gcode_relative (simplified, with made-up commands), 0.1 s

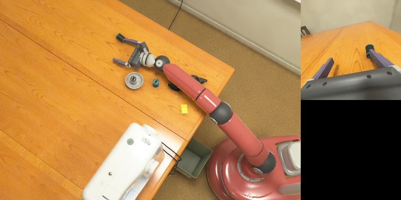R 649 -641 40, 78 -59 -23, -60 -80 1, 110. Camera 666 105 1453, -7 -31 -95, -98 19 1

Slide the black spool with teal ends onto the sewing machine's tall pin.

G91 G1 X-2.7 Y2.2 Z0.0 A0.8 B0.6 C0.0 S110.0
